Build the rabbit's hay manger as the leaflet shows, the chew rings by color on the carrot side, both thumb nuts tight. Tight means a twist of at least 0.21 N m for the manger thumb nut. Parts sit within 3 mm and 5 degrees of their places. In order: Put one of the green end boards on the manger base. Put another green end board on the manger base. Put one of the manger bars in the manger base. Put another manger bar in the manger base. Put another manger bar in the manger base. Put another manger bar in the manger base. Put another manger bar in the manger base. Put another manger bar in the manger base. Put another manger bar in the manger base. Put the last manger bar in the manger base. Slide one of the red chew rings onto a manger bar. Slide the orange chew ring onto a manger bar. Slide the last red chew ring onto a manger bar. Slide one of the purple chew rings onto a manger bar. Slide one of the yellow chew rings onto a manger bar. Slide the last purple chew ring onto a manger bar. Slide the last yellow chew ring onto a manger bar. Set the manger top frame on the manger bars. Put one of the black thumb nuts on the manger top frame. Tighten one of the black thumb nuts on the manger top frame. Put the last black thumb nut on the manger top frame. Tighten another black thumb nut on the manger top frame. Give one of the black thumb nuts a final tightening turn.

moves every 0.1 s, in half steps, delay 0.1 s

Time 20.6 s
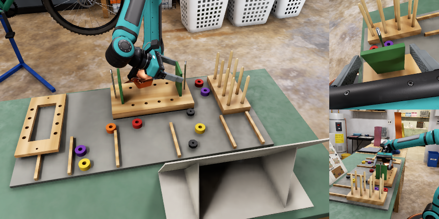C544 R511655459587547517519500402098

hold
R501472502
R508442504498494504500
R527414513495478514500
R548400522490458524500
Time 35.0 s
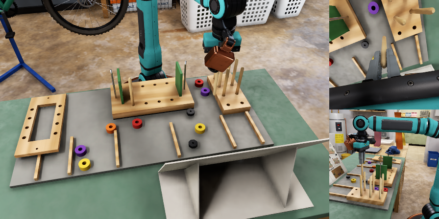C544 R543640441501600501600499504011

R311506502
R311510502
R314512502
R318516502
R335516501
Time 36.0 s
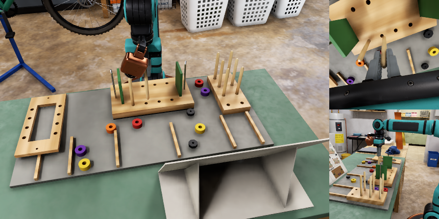C544 R480645440501600500600499504011

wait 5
R501498502
hold
hold
R501514502
R502530503
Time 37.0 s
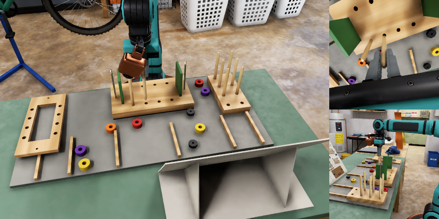C544 R479645440500600500600500504011

R502542503
R501546502
R500546503
R500544503
R500532503
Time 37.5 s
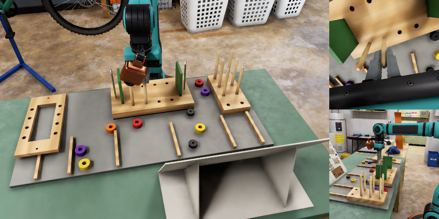C544 R479652440500600501600500504011

hold
hold
hold
R500502500500500500513
hold
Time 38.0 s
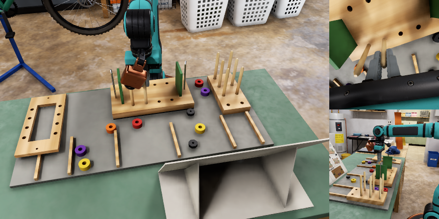C544 R479656441500600500600500504014

hold
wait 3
R500470503
R500438503
R502396503
R505372504
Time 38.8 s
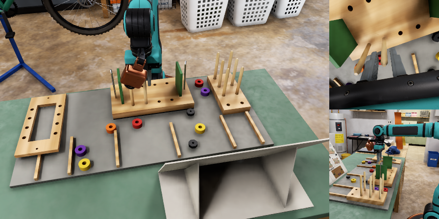C544 R479654440500600500600500504024

R512380503
R522406506500500500510
R550446511
R582476514
R624494521
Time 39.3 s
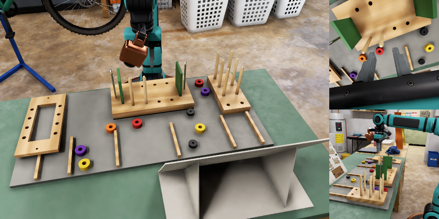C544 R481635441500600500600500504034

R656502525
R677506529
R688506531
R691508531
R692510533
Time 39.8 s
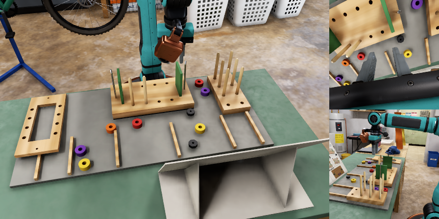C544 R509634445499600500600501504034

R690516533
R684524532
R654534528
R620548522
R579572514
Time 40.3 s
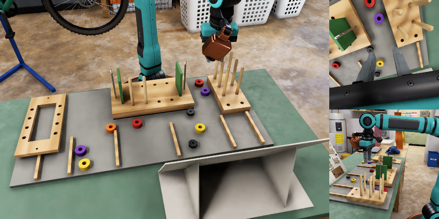C544 R544638450499600500600501504034

R547592510
R524598505
R510586503
R502558503499500498500
hold
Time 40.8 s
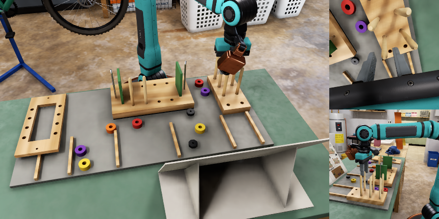C544 R554652452499600500600501504034

hold
hold
hold
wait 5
R498498501500500500466
hold
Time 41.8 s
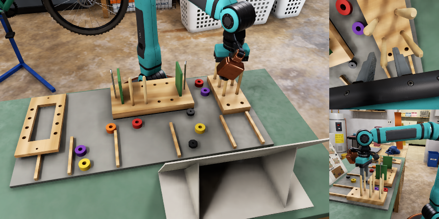C544 R555657452500600500600500504034

hold
hold
R497496502
hold
R497482502
R498458501
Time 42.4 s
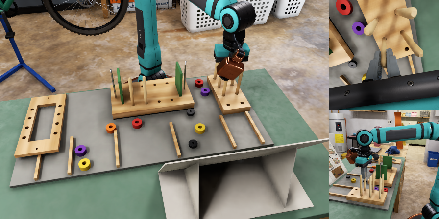C544 R555657452500600500600500504011

R496422501
R491384501
R477354499
R455340496
R421348491
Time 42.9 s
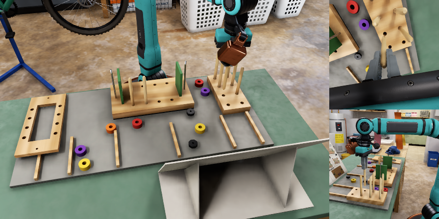C544 R553640452500600500600500504011

R385370485
R353402481
R331432479
R319460479
R313480478
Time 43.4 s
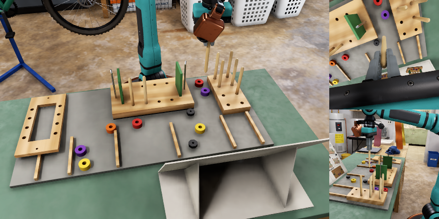C544 R530619448501600500600499504011

R317510477
R327546477
R353586481
R386622486
R424634494
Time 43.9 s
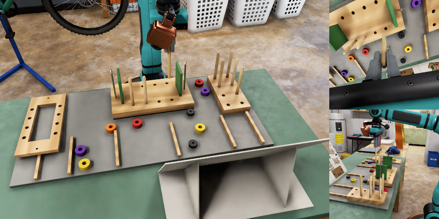C544 R499625444501600500600499504011

R456624497
R478592501
R490554503
hold
hold
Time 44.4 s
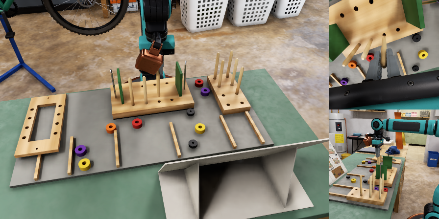C544 R491644443500600500600500504011

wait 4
R501498502
hold
hold
R501514502
R501530502
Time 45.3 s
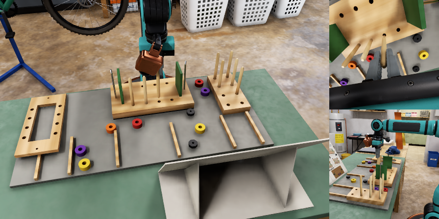C544 R491645443500600500600500504011

R501544502
R501546502
R500546503
R500544503
R500532503
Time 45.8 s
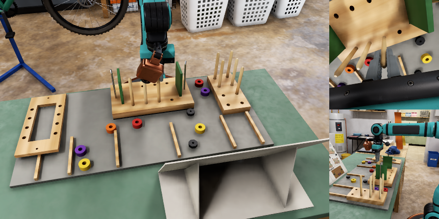C544 R492652443500600500600500504011

R500520503
hold
hold
hold
R501500502500500500513
hold
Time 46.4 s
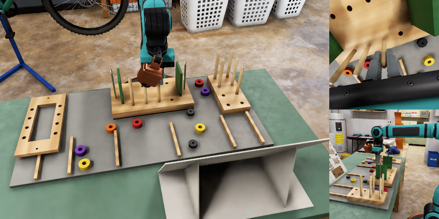C544 R492656443500600500600500504011

hold
R500498503
hold
hold
hold
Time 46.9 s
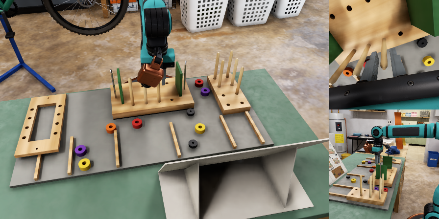C544 R492656443500600500600500504024

R498472501
R501444502
R501406502
R507388502
R519400506
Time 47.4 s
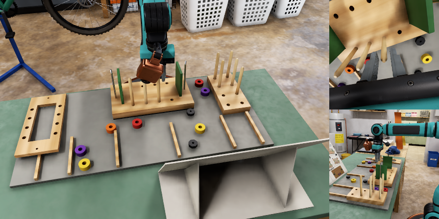C544 R492652443500600500600500504024

R539426509500500500510
R575456515
R610478519
R645488523
R666494527
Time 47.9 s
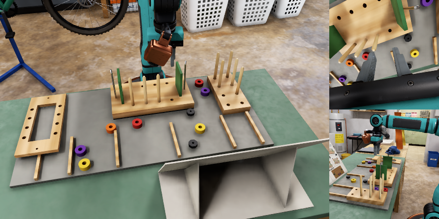C544 R500637444500600500600500504034

R678496531
R683498530
R686500531
R686504531
R681510531
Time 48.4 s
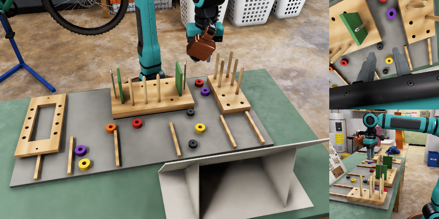C544 R529636448499600499600501504034

R673518530
R642530525
R609548520
R569570514
R540588508
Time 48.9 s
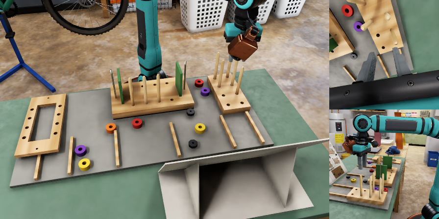C544 R563640454499600499600501504034

R519592506
R507582502
R502556503
R500530503
hold
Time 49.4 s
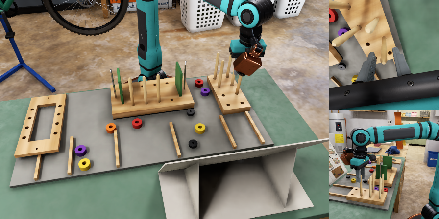C544 R568656454500600500600500504034

hold
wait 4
R496496501
hold
hold
hold
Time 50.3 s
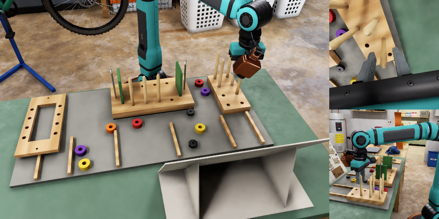C544 R568657454500600500600500504034

hold
R497498502500500500466
hold
hold
hold
hold
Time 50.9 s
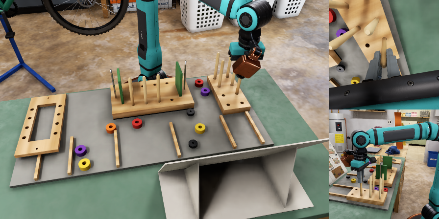C544 R568657454500600500600500504011

hold
R498484501
R498460501
R497422502
R491384501
R480354500
R463336497
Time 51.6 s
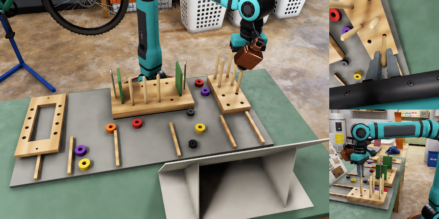C544 R568646454500600500600500504011

R438334493
R410344489
R381366486
R354394483
R334424480
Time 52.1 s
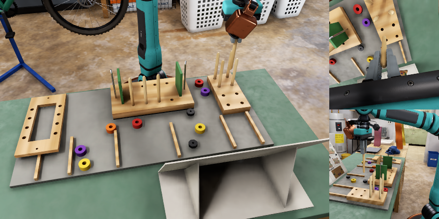C544 R554618452500600500600500504011

R322450476
R319480476
R319510476
R333550478
R357592483
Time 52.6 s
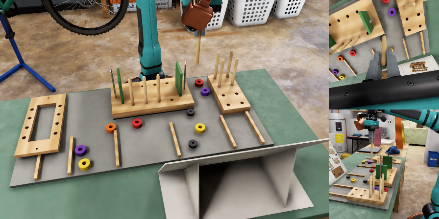C544 R522612447501600500600499504011

R392628487
R425654493
R455652496
R477632499
R490592503
